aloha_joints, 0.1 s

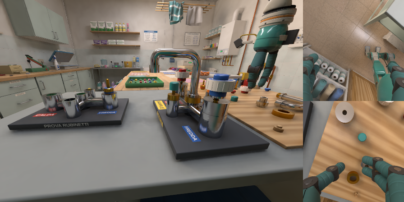R joints 100 141 -92 128 -78 77 -79, 239 -519 950, 1 -3 -100, -7 -100 3, 32, tips 0 -25 145, 12 24 147, -12 23 146. L joints 100 118 -49 124 -56 106 -51, 301 380 1116, 0 0 -100, 0 -100 0, 126, tips 0 75 145, 12 -74 147, -12 -74 147. Torso joints 432. Base. Head -38 20. Camera 176 -57 1009, 74 -58 -34, -62 -79 0
[1.746, 2.053, -0.854, 2.158, -0.969, 1.845, -0.889, 1.00, 0.000, 0.075, 0.145, 0.012, -0.074, 0.147, -0.012, -0.074, 0.147, 1.741, 2.457, -1.608, 2.233, -1.356, 1.338, -1.379, 0.25, 0.000, -0.025, 0.145, 0.012, 0.024, 0.147, -0.012, 0.023, 0.146, 0.432, 0.000, 0.000, 0.000, -0.665, 0.349]

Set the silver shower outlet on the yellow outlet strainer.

[1.747, 2.053, -0.852, 2.157, -0.969, 1.847, -0.888, 1.00, 0.000, 0.075, 0.145, 0.012, -0.074, 0.147, -0.012, -0.074, 0.147, 1.745, 2.528, -1.706, 2.195, -1.392, 1.285, -1.755, 0.25, 0.000, -0.025, 0.145, 0.012, 0.024, 0.147, -0.012, 0.023, 0.146, 0.432, 0.000, 0.000, 0.000, -0.662, 0.348]
